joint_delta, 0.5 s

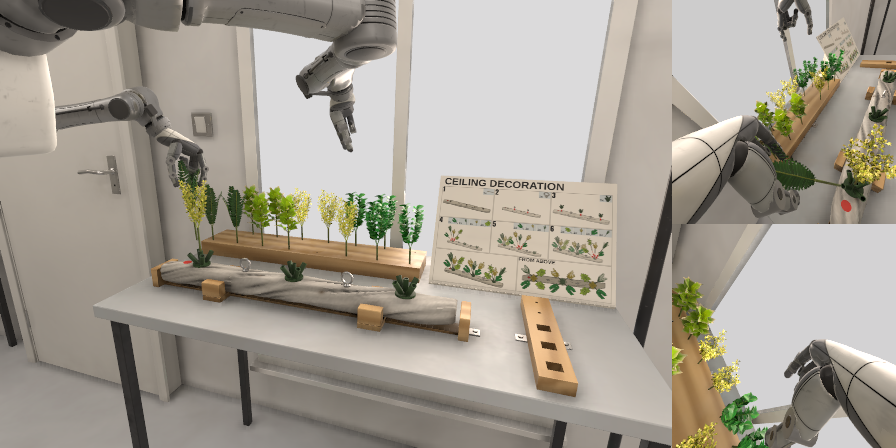R joints 75 53 -77 84 60 -51 26, 820 -259 302, 11 -23 -97, 89 46 -1, 51, tips 11 5 134, 16 97 136, 6 47 80, -11 43 71. L joints 45 49 -52 119 57 -67 48, 583 104 215, -25 -18 -95, -87 48 14, 30, tips 14 -20 134, 16 -82 135, 7 -49 68, -11 -47 60. Torso joints 886. Base. Camera -230 -679 397, 88 38 -27, 39 -92 0

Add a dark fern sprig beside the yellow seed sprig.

R428383473338340482724501t500500500i500500500m500500500r500500499 L500501500501501500500485t498491499i500507499m500501501r500500500 B500500500
